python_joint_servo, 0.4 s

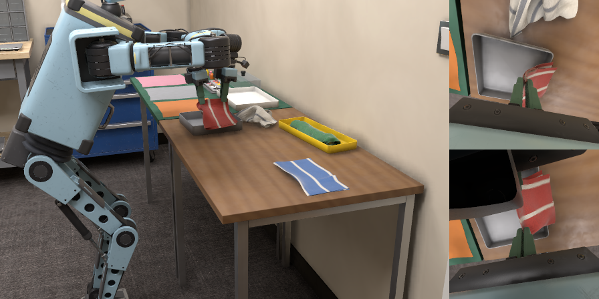R joints 121 17 -95 112 -97 87 -88, 427 -18 896, 13 -1 -99, 6 -100 1, 2. L joints 111 7 -81 76 -92 98 72, 515 -13 897, -13 -2 -99, 6 -100 1, 7. Torso joints 383. Base. Camera -43 -1865 1381, 27 90 -34, 96 -29 -1
right.servo_j([2.117, 0.305, -1.651, 1.960, -1.691, 1.513, -1.536])
right.gripper.move(0.002)
left.servo_j([1.941, 0.128, -1.410, 1.333, -1.599, 1.706, 1.257])
left.gripper.move(0.007)
torso.move(0.383)
base.move(0.000, 0.000, 0.000)

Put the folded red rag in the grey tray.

right.servo_j([2.111, 0.213, -1.695, 1.894, -1.704, 1.551, -1.521])
left.servo_j([1.888, 0.211, -1.392, 1.408, -1.609, 1.636, 1.236])
left.gripper.move(0.008)
